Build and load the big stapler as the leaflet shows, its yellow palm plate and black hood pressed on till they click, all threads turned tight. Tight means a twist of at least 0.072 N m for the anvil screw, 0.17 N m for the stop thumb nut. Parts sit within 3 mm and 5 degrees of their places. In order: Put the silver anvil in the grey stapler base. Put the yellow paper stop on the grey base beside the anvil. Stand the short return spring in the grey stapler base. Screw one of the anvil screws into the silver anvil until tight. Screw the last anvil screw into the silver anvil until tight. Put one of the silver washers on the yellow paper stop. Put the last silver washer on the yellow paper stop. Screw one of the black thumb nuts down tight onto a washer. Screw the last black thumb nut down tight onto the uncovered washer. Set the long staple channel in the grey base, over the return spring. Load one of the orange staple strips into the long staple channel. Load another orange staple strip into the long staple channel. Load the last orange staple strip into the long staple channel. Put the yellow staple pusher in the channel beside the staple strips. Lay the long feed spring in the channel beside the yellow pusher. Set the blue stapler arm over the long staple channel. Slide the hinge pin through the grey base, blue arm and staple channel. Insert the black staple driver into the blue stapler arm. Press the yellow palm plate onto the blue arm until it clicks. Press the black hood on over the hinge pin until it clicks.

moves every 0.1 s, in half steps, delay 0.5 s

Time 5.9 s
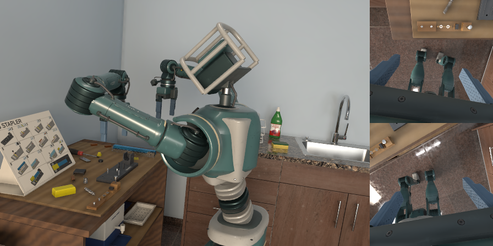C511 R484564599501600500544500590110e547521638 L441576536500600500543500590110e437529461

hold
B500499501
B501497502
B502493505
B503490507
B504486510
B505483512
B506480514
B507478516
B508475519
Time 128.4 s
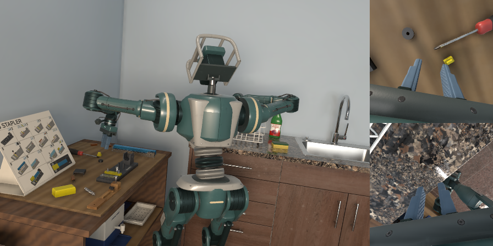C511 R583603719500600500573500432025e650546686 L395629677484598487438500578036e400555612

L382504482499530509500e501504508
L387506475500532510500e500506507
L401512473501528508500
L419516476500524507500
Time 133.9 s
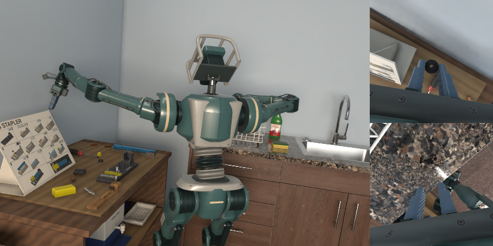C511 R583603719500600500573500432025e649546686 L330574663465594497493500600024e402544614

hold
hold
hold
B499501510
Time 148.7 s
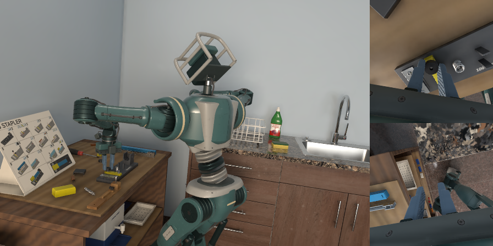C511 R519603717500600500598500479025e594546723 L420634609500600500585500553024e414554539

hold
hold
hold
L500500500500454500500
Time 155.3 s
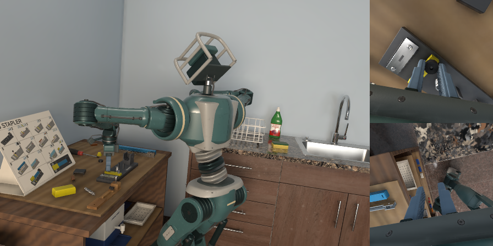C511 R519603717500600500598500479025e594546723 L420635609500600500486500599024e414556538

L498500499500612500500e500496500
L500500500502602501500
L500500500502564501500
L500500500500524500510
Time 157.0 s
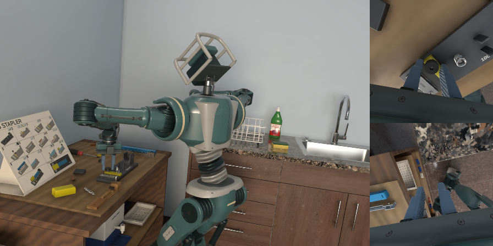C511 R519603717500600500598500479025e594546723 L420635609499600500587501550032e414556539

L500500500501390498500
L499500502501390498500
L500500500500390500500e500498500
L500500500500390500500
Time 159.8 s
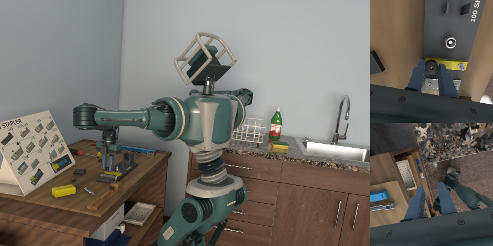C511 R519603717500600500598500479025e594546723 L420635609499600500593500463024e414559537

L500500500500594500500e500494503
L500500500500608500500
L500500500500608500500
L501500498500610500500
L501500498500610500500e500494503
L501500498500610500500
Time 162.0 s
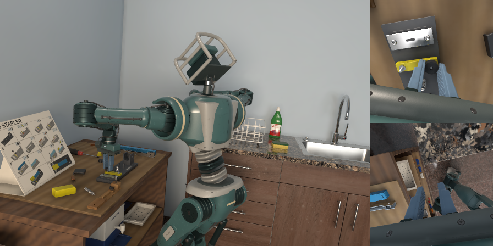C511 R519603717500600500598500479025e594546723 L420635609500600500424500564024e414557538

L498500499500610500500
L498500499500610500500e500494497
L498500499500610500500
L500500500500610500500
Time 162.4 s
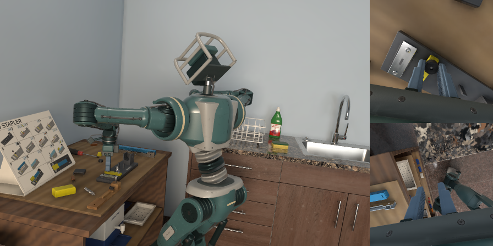C511 R519603717500600500598500479025e594546723 L420635609500600500497500600024e414556538

L500500500500602500500e500496497
L500500500500564500500
L500500500500522500510
L500500500500504500508
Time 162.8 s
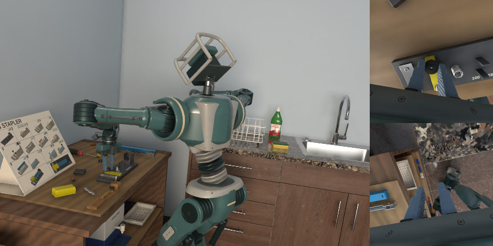C511 R519603717500600500598500479025e594546723 L420635609500600500572500570024e414556539

hold
hold
hold
hold
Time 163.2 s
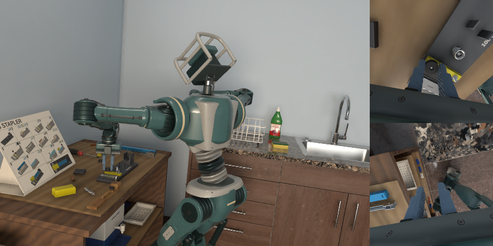C511 R519603717500600500598500479025e594546723 L420635609500600499600500509024e414555539

L500500500500454500500
L500500500500408500500
L500500500500392500500e501498496
L500500500500390500500
L500498500500390500500
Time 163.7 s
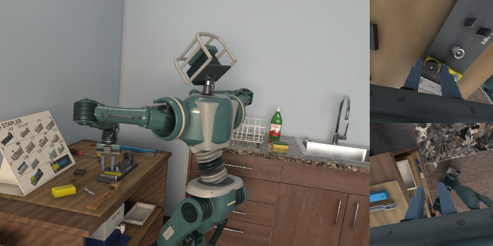C511 R519603717500600500598500479025e594546723 L420635609500600499600500507032e414555539

L500500500500390500500
L500500500500388500500e500500500
L500500500500390500500
L500500500500390500500
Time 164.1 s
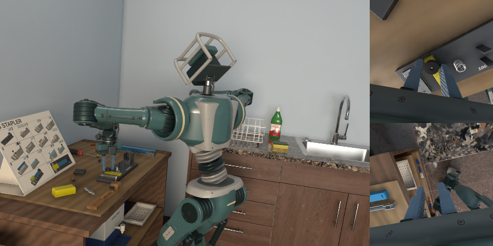C511 R519604717500600500598500479025e594546723 L420635609500600500575500566032e414555539

L500502500500390500500e500498500
L499500502500390500500
L500498500500390500500
L501500498500390500500
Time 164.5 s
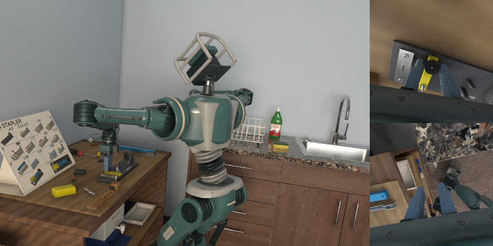C511 R519603717500600500598500479025e594546723 L420635609500600500501500600032e414556538

L500500500500390500500
L500500500500390500500e500502503
L500500500500390500500
L500500500500390500500
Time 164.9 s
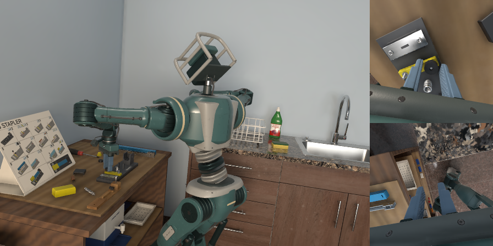C511 R519603717500600500598500479025e594546723 L420635609500600500427500568032e414556538

L500500500500390500500e500498500
L500500500500390500500
L500500500498390499500
L500500500498390499500
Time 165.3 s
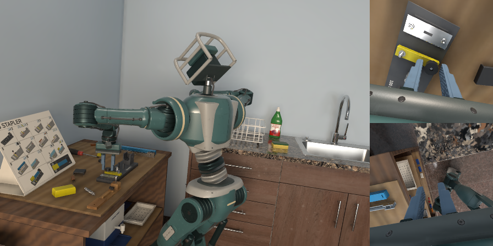C511 R519604717500600500598500479025e594546723 L420635609500600500400500492032e414557538

L500500500500390500500
L500500500500390500500e501498498
L500500500500390500500
L499500502500390500500
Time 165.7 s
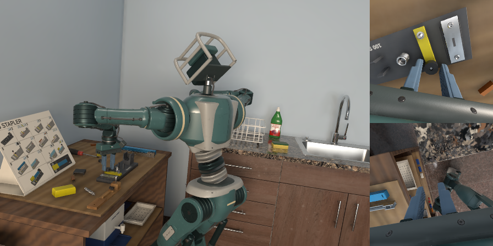C511 R519603717500600500598500479025e594546723 L420635609500600500439500421032e414557538

L500500500500390500500
L500500500498388499500e500498500
L500500500498398499492
L500500500500436500500
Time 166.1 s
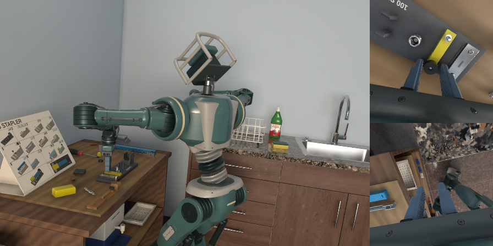C511 R519603717500600500598500479025e594546723 L420635609500600500518500402032e414558537

L500500500500478500492
hold
L500500500500500500492
hold
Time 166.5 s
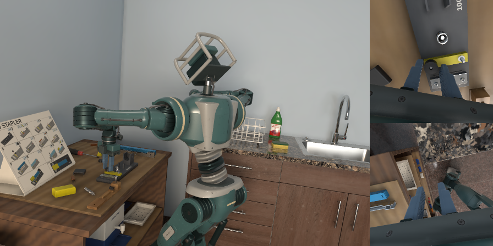C511 R519603717500600500598500479025e594546723 L420635609500600500585500447031e414559537

hold
L500500500500546500500
L500500500500592500500
L500500500500610500500e500494500
L501500498500610500500
L501500498500610500500
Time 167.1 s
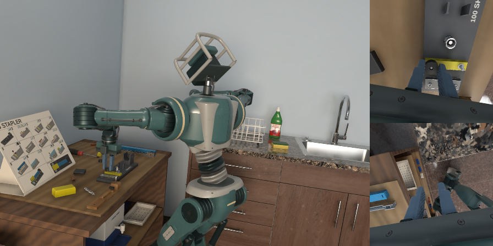C511 R519603717500600500598500479025e594546723 L420635609500600500593500464024e414559537

L501500498500610500500
L501500498500610500500e500492500
L501500498500610500500
L501500498500610500500
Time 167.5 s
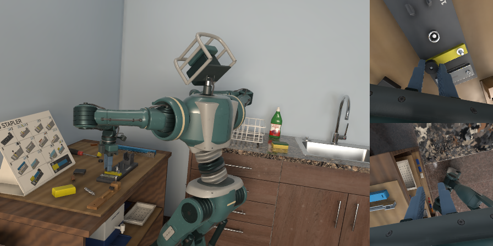C511 R519603717500600500598500479025e594546723 L420635609500600500552500414023e414559538

L501500498500610500500
L501500498500610500500e500492500
L501500498500610500500
L501500498500610500500
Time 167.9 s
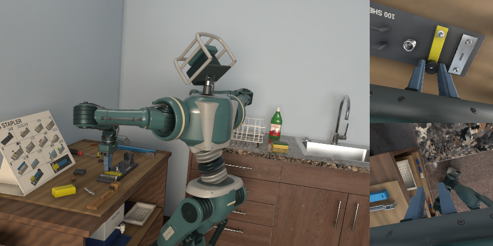C511 R519603717500600500598500479025e594546723 L420635609500600500472500404023e414558538

L501500498500610500500
L501500498500610500500
L500500497500612500500e501496498
L500500497500612500500
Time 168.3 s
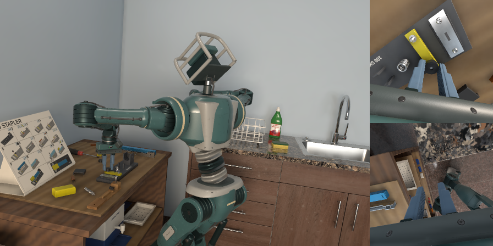C511 R519603717500600500598500479025e594546723 L420635609499600500410499456023e414557538

L500500497500610500500
L500500497500610500500e500494503
L500502497500610500500
L500500497500610500500
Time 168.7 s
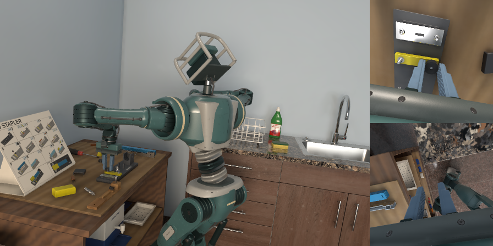C511 R519604717500600500598500479025e594546723 L420635609499600500407499537023e414557538

L500500497500610500500
L498500499500610500500e499494504
L498500499500610500500
L498502499500610500500
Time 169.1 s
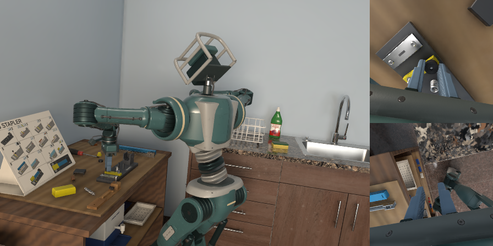C511 R519603717500600500598500479025e594546723 L420635609500600500465500594023e414556538

L500502500500610500500
L500500500502610501500e500492503
L500500500502602501500
L500500500500564500500
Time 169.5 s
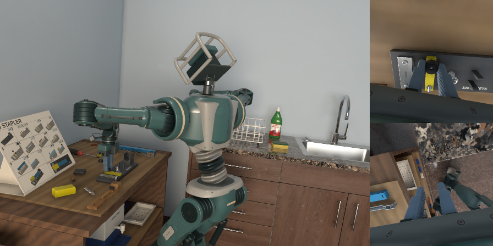C511 R519603717500600500598500479025e594546723 L420635609500600500546500589023e414556538

L500500500500522500510
L500500500500504500508
hold
hold
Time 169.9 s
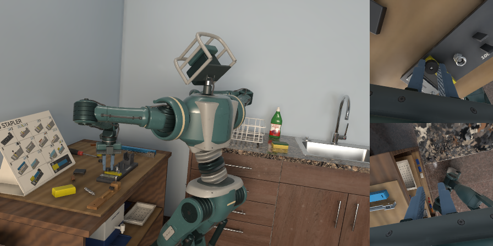C511 R519604717500600500598500479025e594546723 L420635609500600500596500526024e414555539

hold
hold
L500500500500456500500
L500500500500410500500
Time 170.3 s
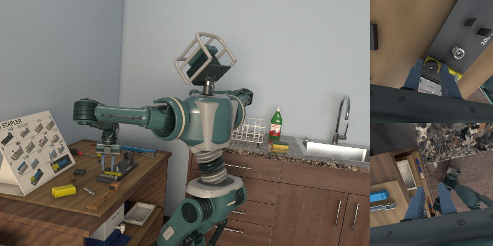C511 R519603717500600500598500479025e594546723 L420635609500600500600500508031e414555539

L500500500500394500500
L501500498500392500500e500500503
L500500500500392500500
L499500502500392500500
L498502499498392499500
L498500499500392500500e500500503
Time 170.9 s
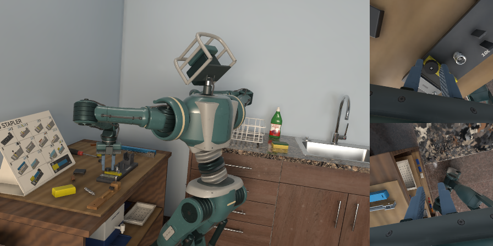C511 R519603717500600500598500479025e594546723 L420635609500600500592500540031e414555539

L500500500500392500500
L502500501500392500500
L501500498500392500500
L500500500500392500500e501500496
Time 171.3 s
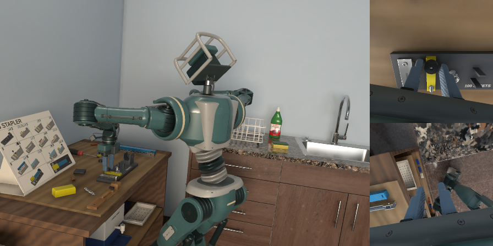C511 R519603717500600500598500479025e594546723 L420635609499600500534500594031e414556539

L500500500500392500500
L499500502500392500500
L500500500500392500500e500500503
L500500500500400500492
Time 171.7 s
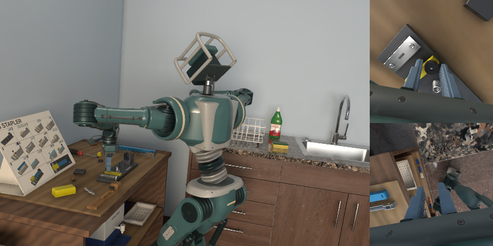C511 R519603717500600500598500479025e594546723 L420635609500600499455500589031e414557539

L500500500500438500500
L500500500500478500492
hold
hold
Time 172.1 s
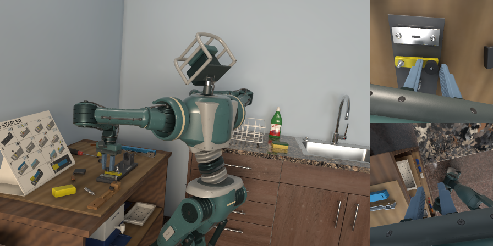C511 R519603717500600500598500479025e594546723 L420635609500600500404500528031e414557538

L500500500500502500492
hold
L500500500500500500500
hold
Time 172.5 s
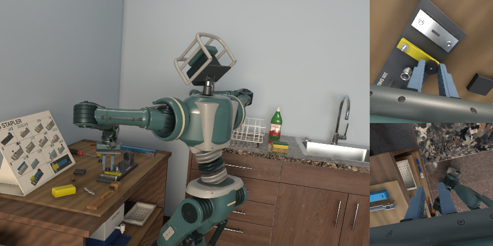C511 R519603717500600500598500479025e594546723 L420635609500600500402500480024e414557538

L500500500500508500500
L500500500500546500500
L500500500500586500500
L500500500500604500500e499494504
L500500500500606500500
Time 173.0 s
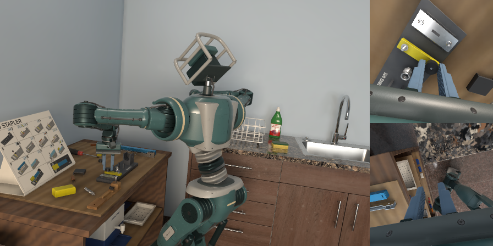C511 R519603717500600500598500479025e594546723 L420635609500600500402500480024e414557538

L500500500500608500500
L500500500500608500500
L500500500500608500500e500494497
L500500500502608501500
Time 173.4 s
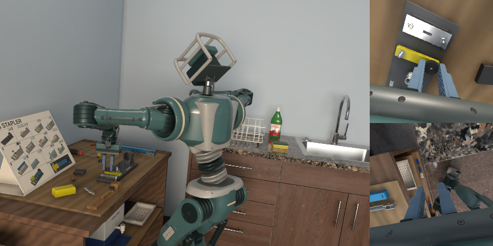C511 R519603717500600500598500479025e594546723 L420635609500600500401500514024e414558538

L500500500500608500500
L501500498500608500500e500494500
L501500498500608500500
L501500498500610500500
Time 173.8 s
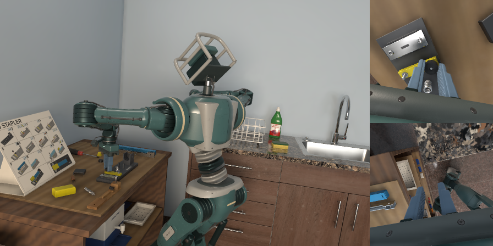C511 R519603717500600500598500479025e594546723 L420635609500600499442500581024e414557539

L500500500500610500500
L498500499500610500500e500494500
L498500499500610500500
L500500500500604500500
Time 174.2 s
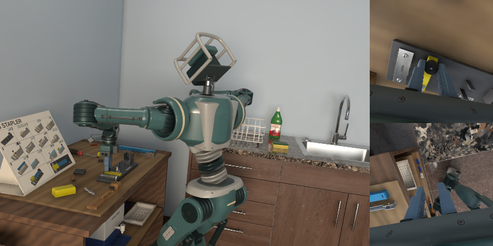C511 R519603717500600500598500479025e594546723 L420635609499600500519500598024e414556539

L500500500500564500500
L500500500500524500510
L500500500500506500507
hold
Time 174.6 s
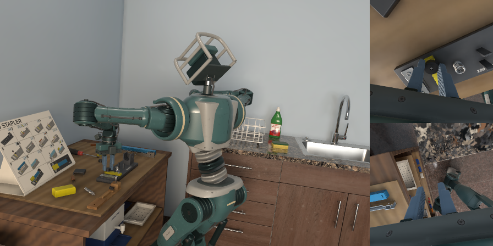C511 R519603717500600500598500479025e594546723 L420635609500600500584500554025e414555539

hold
hold
hold
L500500500499458502500
